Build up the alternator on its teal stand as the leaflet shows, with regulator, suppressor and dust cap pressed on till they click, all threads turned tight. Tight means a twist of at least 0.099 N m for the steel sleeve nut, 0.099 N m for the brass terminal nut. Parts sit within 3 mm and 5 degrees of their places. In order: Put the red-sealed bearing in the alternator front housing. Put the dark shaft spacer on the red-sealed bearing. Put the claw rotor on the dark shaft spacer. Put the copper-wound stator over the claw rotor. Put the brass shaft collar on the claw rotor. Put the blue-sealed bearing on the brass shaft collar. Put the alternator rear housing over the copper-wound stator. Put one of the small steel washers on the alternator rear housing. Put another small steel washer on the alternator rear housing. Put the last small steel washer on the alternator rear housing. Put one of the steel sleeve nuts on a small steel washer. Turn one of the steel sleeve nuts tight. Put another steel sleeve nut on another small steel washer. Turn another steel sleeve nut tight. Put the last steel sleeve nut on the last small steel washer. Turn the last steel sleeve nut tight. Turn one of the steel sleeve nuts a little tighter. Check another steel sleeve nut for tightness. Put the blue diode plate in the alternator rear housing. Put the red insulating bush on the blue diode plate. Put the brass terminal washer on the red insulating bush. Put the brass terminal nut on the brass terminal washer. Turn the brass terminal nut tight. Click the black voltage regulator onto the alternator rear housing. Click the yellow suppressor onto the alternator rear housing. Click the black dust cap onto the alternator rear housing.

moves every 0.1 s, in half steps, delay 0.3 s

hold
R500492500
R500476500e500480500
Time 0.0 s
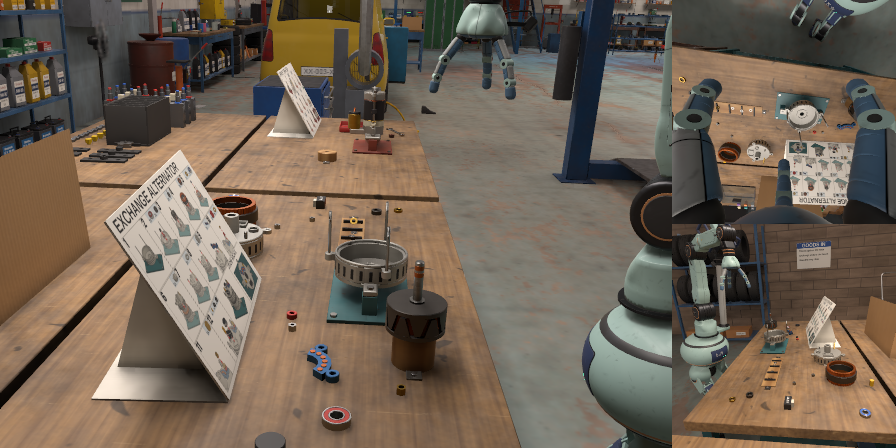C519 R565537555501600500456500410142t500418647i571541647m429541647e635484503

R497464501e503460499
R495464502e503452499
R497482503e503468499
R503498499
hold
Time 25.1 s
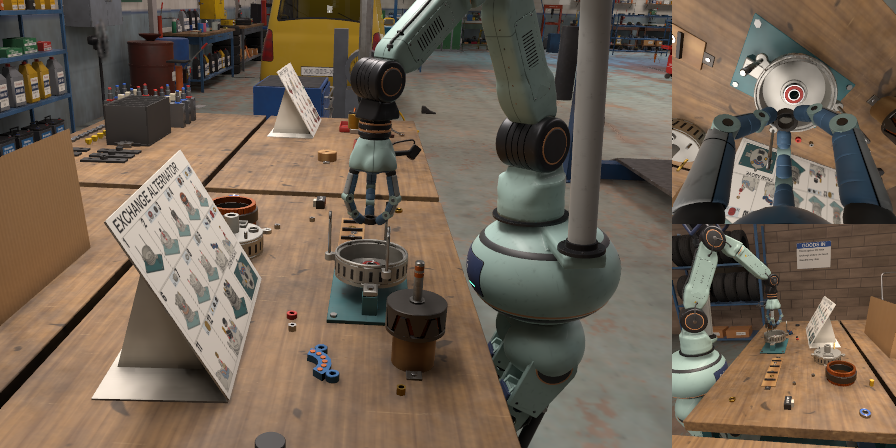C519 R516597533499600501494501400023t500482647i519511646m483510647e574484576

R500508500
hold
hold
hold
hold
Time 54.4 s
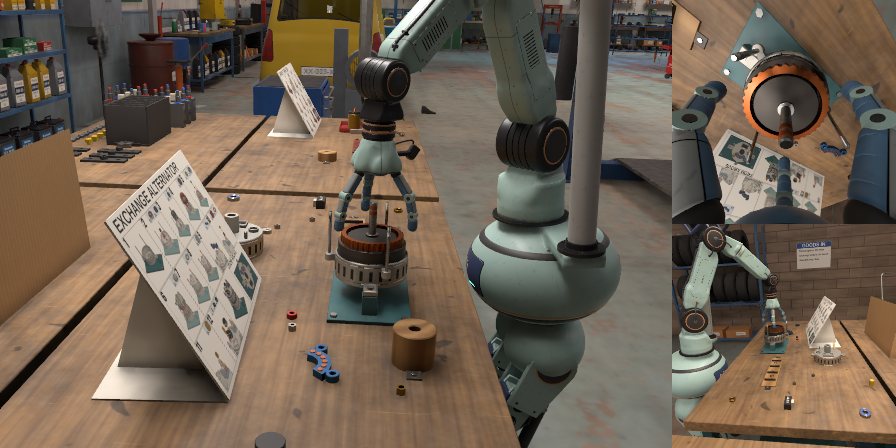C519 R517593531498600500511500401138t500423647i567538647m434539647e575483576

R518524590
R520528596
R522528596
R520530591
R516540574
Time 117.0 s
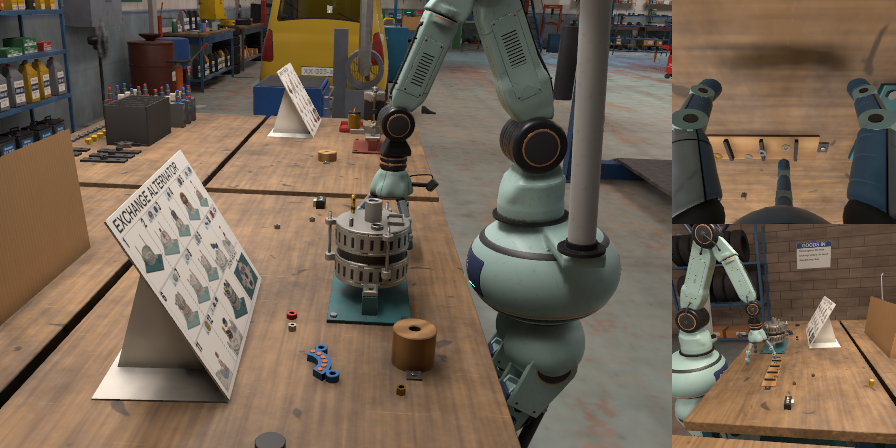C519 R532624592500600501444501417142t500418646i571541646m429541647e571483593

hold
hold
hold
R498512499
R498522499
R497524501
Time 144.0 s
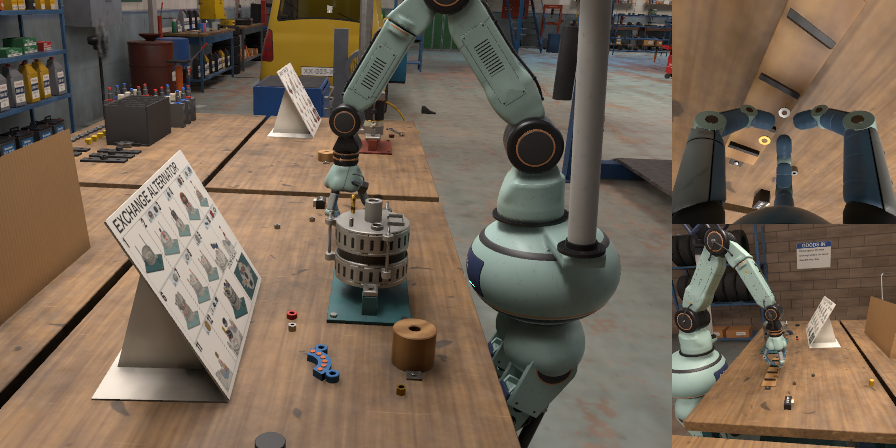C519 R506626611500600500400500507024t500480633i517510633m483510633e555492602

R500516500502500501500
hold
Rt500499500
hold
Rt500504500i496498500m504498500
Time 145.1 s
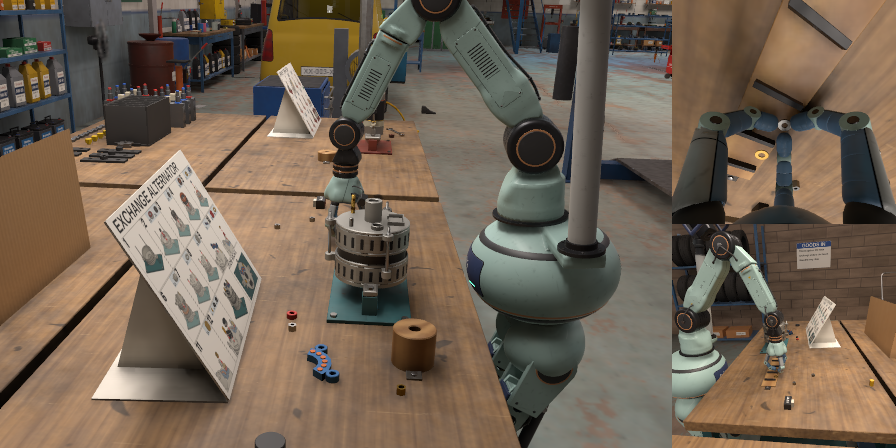C519 R506633611500600500400500507016t500484632i514508632m486508632e550495603

Rt500501499i498499498m502499498
Rt500503497i496497496m504497496
Rm505497496
hold
Rt500503498
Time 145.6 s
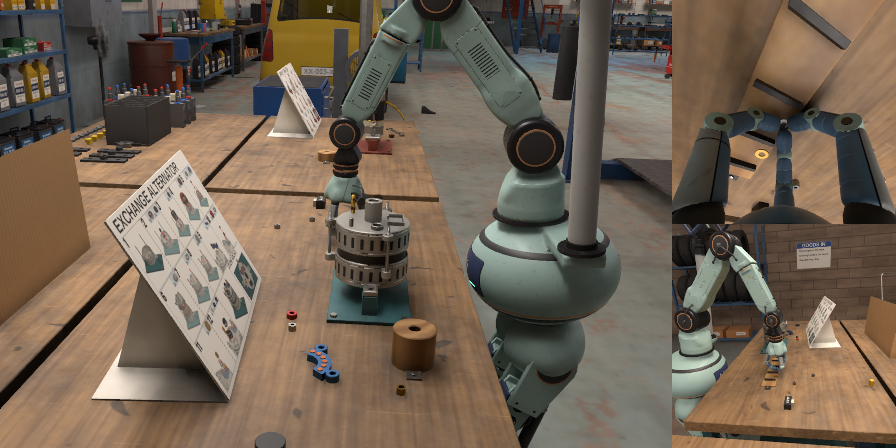C519 R506633611500600500400500507010t500487633i511507633m489507633e551495603

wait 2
R500478500500502500500
R500454500500506500500
R501426498500512500500
R503408493500516500500
R503398482500520500500
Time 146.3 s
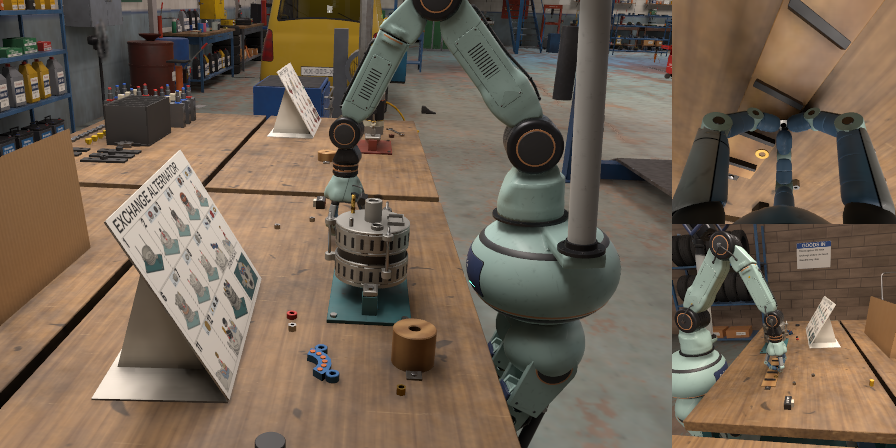C519 R506632611500600500400500508010t500487632i511506632m489506633e552494602

R506398470499522497500
R509404454499522497500
R509412439500524500500
R512426420500524500500
R515442409498522499500
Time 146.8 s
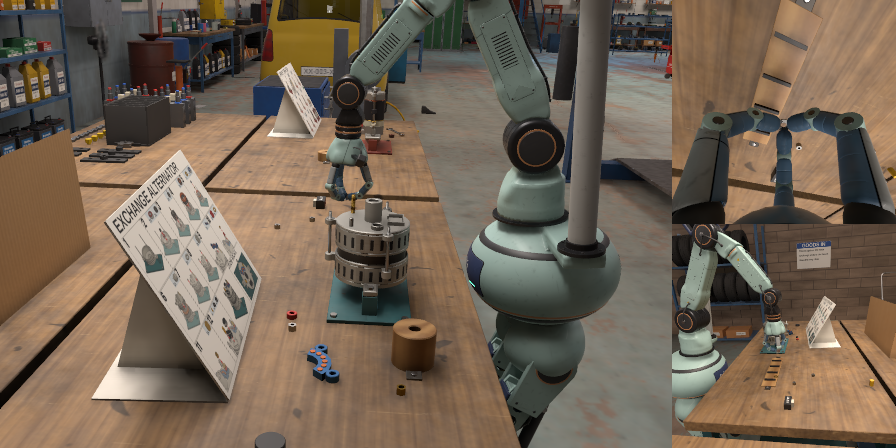C519 R507607608500600500403500523010t500486632i511506632m489506633e569484598

R517458400498522499500
R516470396498520499500
R518480392498520499500
R517486390498518499500
R517488390496518498500
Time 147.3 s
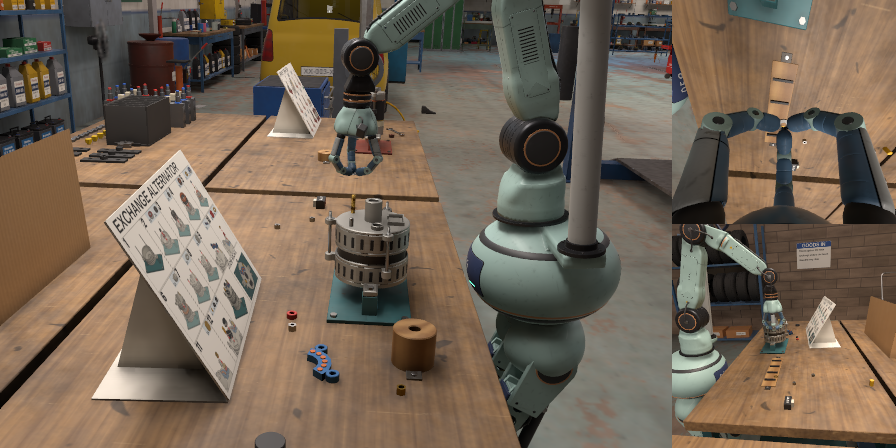C519 R510589586499600501410499544010t500486632i511506632m489506633e584479593

R518488388496518498500
R519488389498518499500
R519490389498518499500
R517490390496518498500
R517488390496518498500
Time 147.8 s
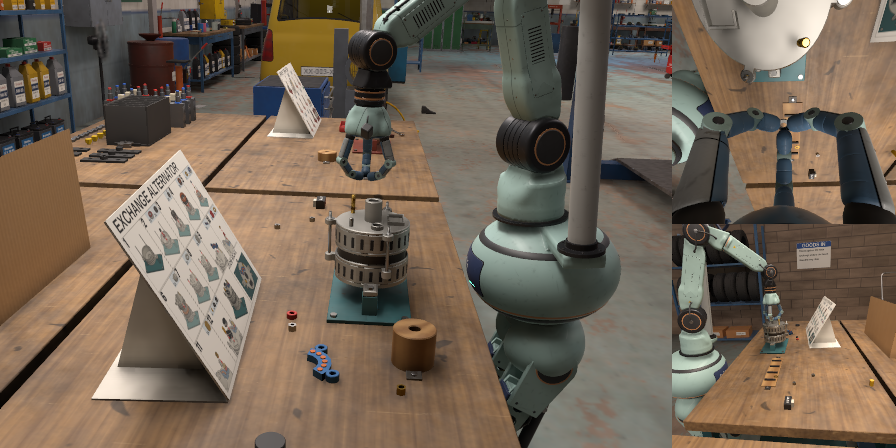C519 R515584557500600501419499559010t500486632i511506632m489506633e585478588

R517488390498518499500
R517492390498518499500
R514508406498518499500
R512524427498518499500
R507536457498514499500
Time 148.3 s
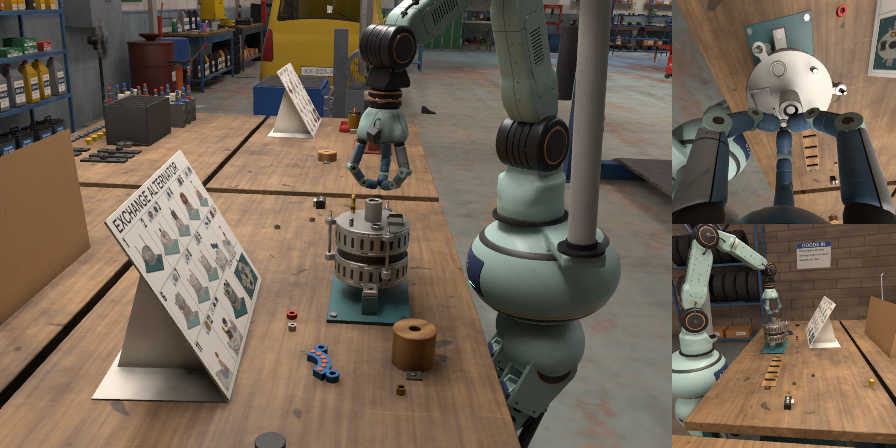C519 R520581528500600501430499572010t500486632i511506632m489506633e580481579

R503538482498508499500
R500524496
R500508500
Ri495499497m504497497
hold
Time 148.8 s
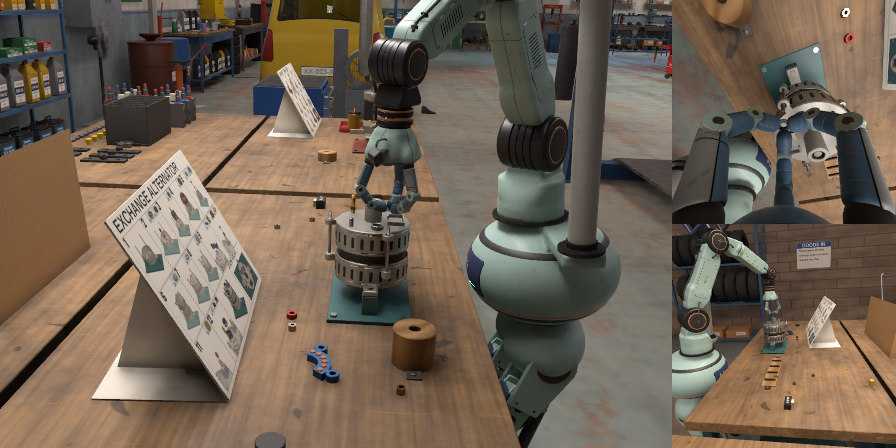C519 R523587511501600501441499580010t500486632i511506632m489506633e575485569

hold
hold
hold
R500516500
R500530500499502502500
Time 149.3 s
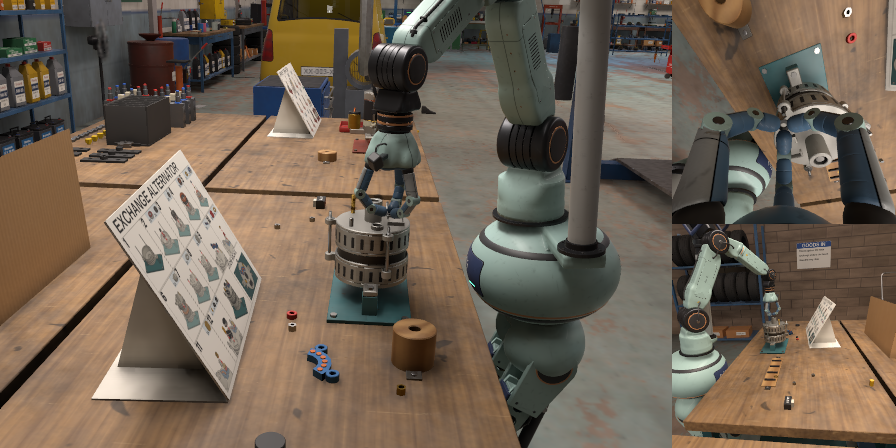C519 R523588511501600501441500581010t500486632i511507632m489506633e575485569

R500532500
R500524500
R500512500
hold
R500500500
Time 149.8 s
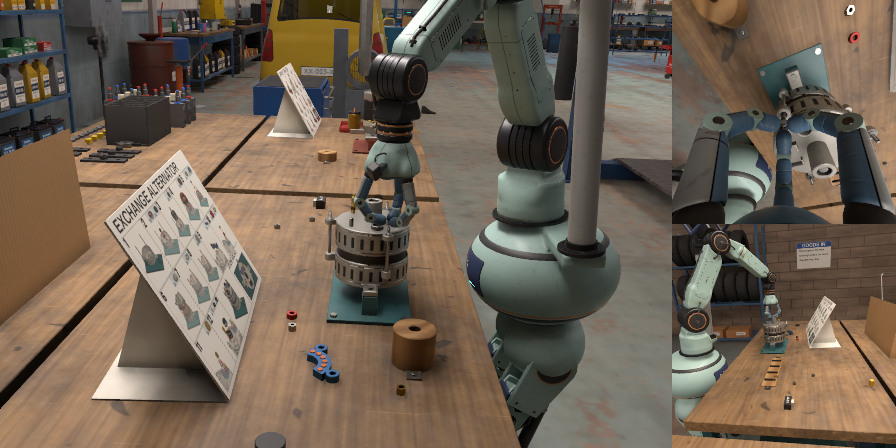C519 R523592511500600500441500581010t500486632i511507632m489506633e574486567

hold
R500502500
R500510500
R500518500t500502498i497498498m504498497
R500516500t500501499i499499499m501499499
Rt500499500i501501500m499501500
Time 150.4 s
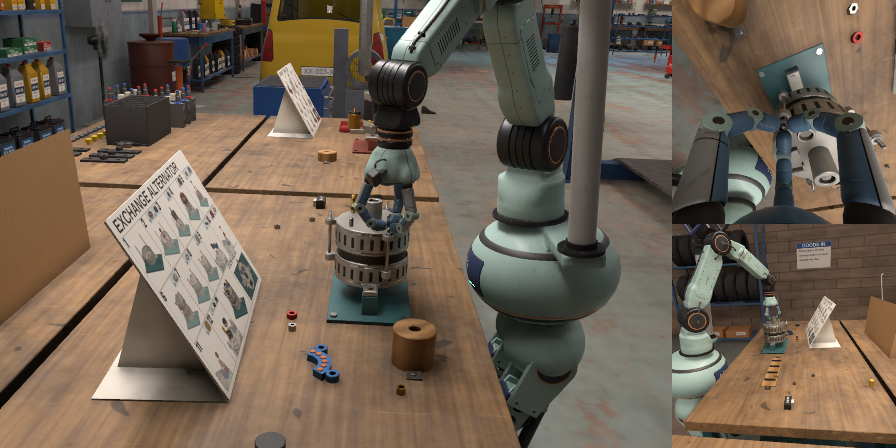C519 R523594511500600500441500581010t500486632i511507632m489506633e573486567

Rt500497500i503502500m497502500
Rt500494500i505503500m495503500
Rt500493500i506503500m492505500
Rm492505501
Rt500498500m493504501
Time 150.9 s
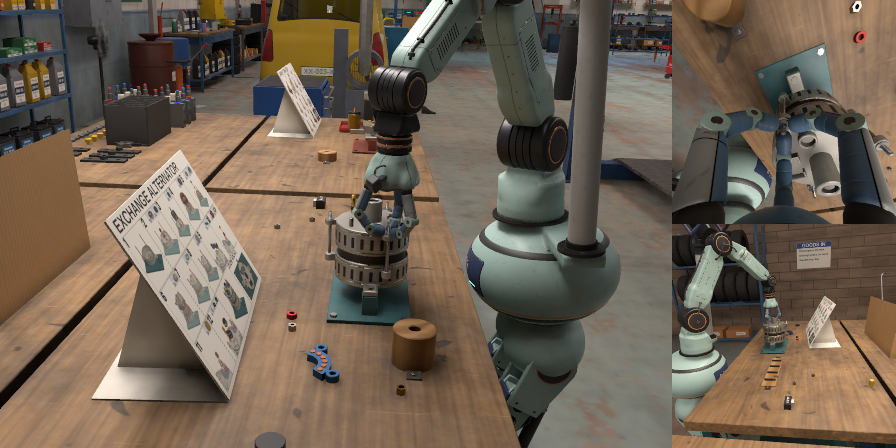C519 R523597511500600500441500581014t500484632i512508632m488507632e572487566

hold
Rm497502502
Rm498501502
hold
Rm499500502
R500498500
R500486500
R500472500m500500501
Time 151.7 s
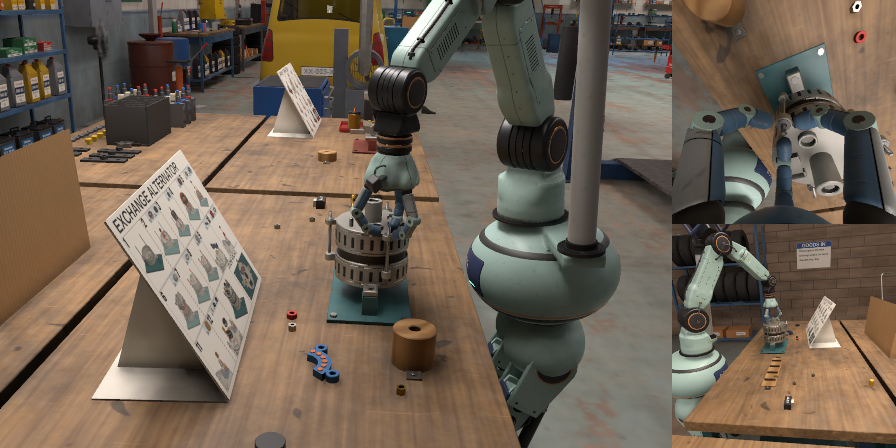C519 R523597511500600500441500581027t500479632i517510632m480512632e572487566

R500458500m502499500
R500452500m502499499
R500458500m502499499
R500470500
R500484500
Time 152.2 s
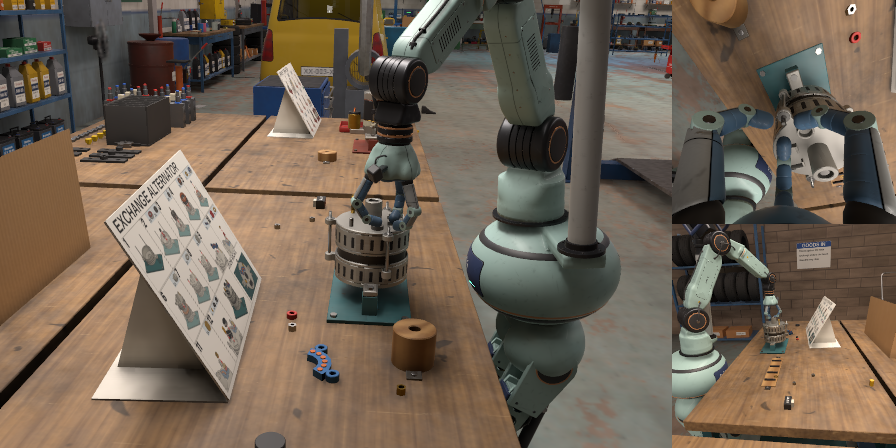C519 R523591511500600500441500581027t500479632i517510632m480512634e574485568

hold
hold
hold
hold
Rt500500501i501500501
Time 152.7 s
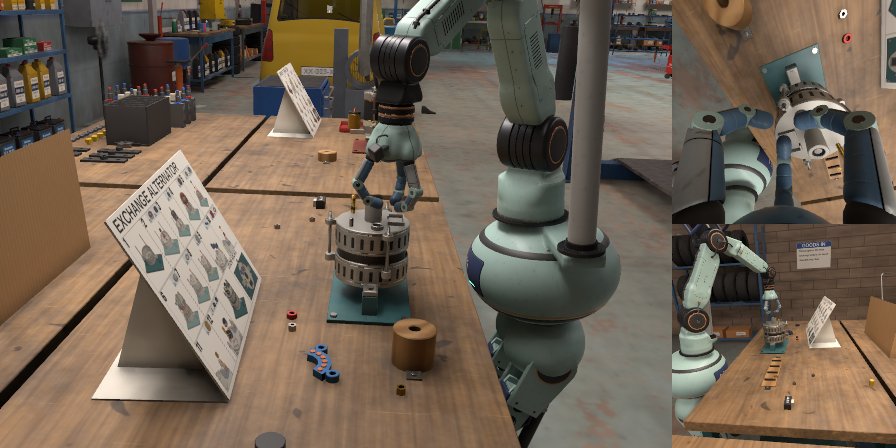C519 R523584511500600500441500581026t500479632i517510632m482511633e576484570

Rt500493507i507504507m494503506
Rt500478513i523513515m478513514
Rt500457515i538522515m463522515
Rt500454508i543525507m457525507
Rt500465500i529517500m471517500
Rt500481497i517510497m483510497
Ri507504498m493504498
hold
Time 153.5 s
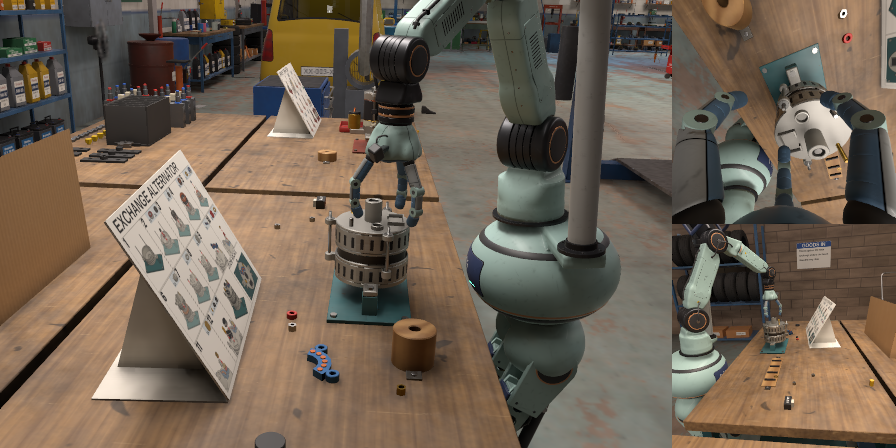C519 R523585511500600500441500581109t500437650i554531650m446531650e576484570

hold
R500492500500496500500t500505501i495497500m505497500
R498484499500492500500t500513500i490494500m510494500
R498480499500488500500m510494500
R496478498500486500500t500509499i492495499m509495499
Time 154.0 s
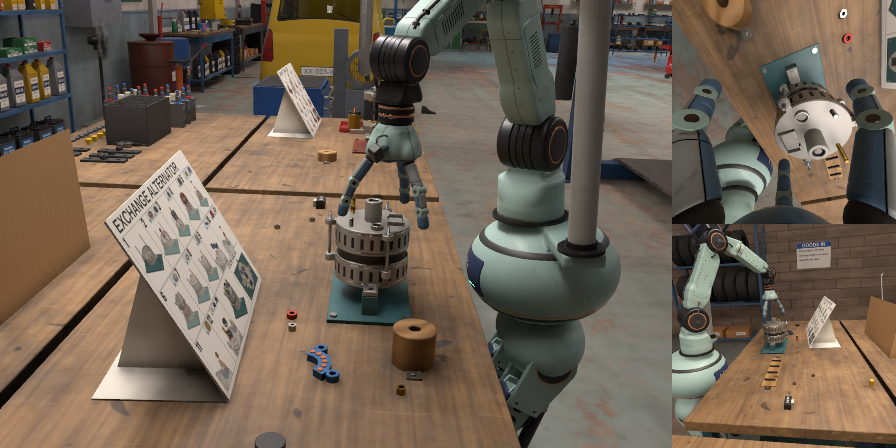C519 R523585511500600500441500581142t500418647i571541647m430541647e576484570

R489476495500482500500t500506499i491495499m509495499
R483480493500478500500t500505500i491495500m510494500
R472490488500476500500t500505500i490494500m511494500
R465498485500474500500t500507500i490494500m511494500
R460506483500474500500t500508500i490494500m510494500
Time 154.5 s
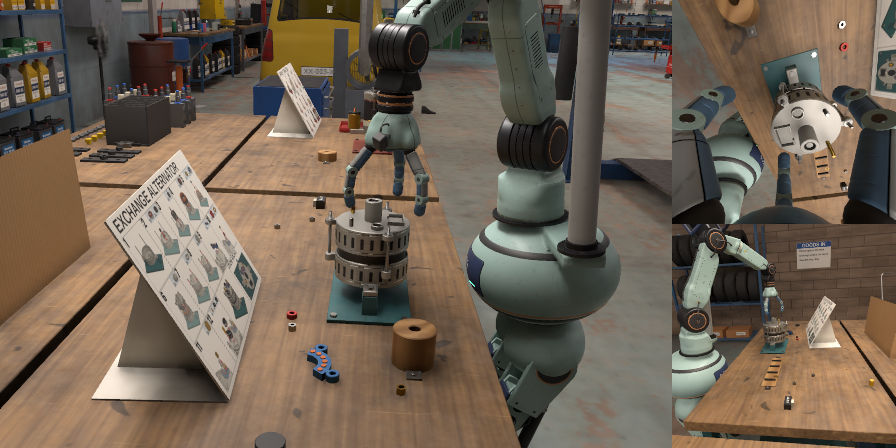C519 R522579511500600500432500573115t500434647i557533647m444532646e577484571

R458512482500476500500t500508500i490494500m510494500
R460514483500476500500t500508500i490494500m510494500
R460514483500476500500t500508500i490494500m510494500
R458514482500478500500t500508500i489494500m510494500
R458514482499478502500t500512500i489494500m510494500
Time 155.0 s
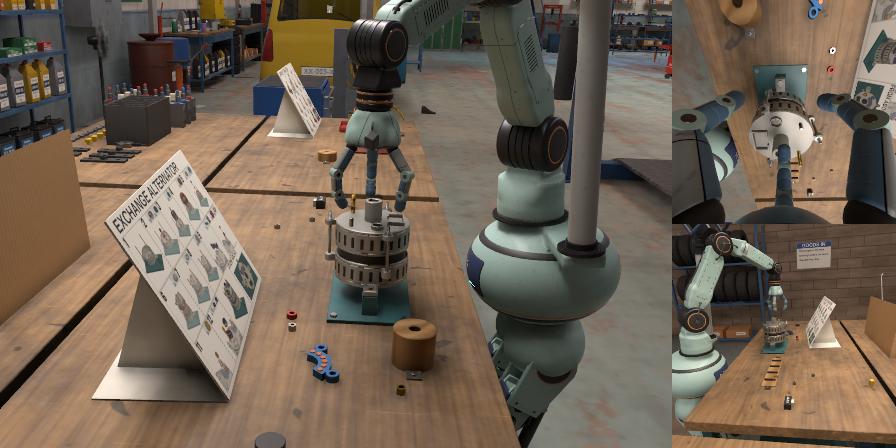C519 R512579507500600500417500556084t500444647i542524647m460523647e571488566

R459514480499476502500t500512500i489494500m510494500
R460514483499476502500t500512500i489494500m509494500
R460518483500476500500t500512500i495497500m504497500
R461522483500474500500t500512500i496497500m504498500
R464526482499472502500t500506500m502500500
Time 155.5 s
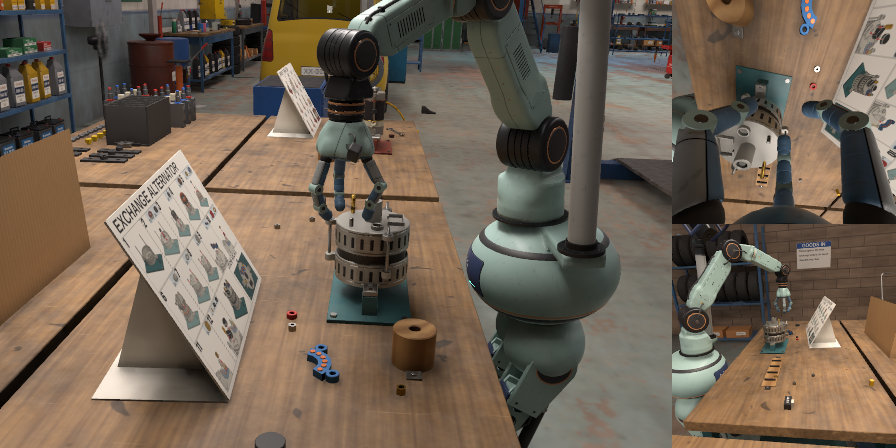C519 R501583502500600500407500536050t500460647i526515647m475515647e562495559

R466528483499472502500t500506497i488493495m512494495
R467532486500472500500t500505500i499500500m501499500
R471534487500472500500t500507498i492496496m507495497
R474536489499472502500t500513495i486492492m514492492
R478540491499472502500t500500501i504502502m496502502
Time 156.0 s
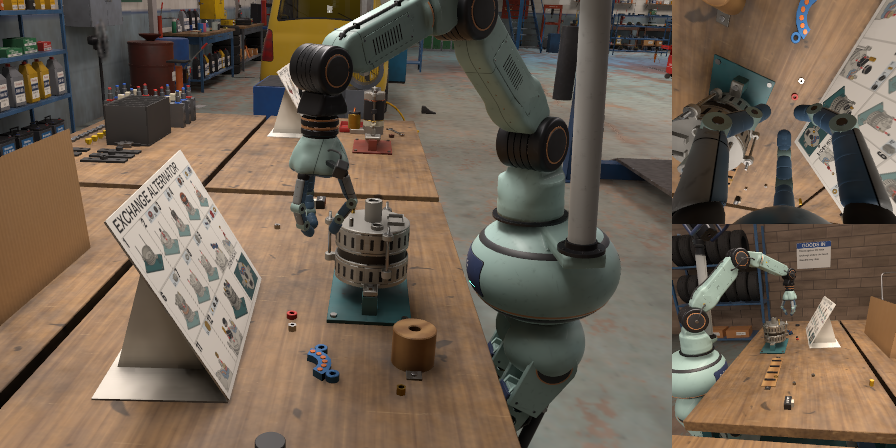C519 R491589497500600500401500512027t500475646i517509646m483510646e554503553

R482542492499472502500i509505504
R483544493500472500500
R487546494500472500500
R491546496499474502500t500499500
R496546498499476502500m499501500
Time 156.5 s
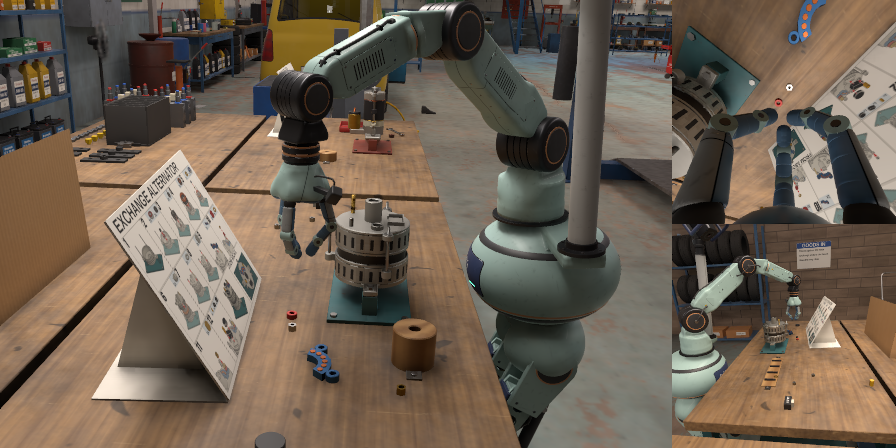C519 R484599495500600500401500486018t500481646i514508645m486508645e548512549

R498546499500476500500
R498544499500478500500
R498540499500480500500
R500536500500482500500
R500532500500486500500
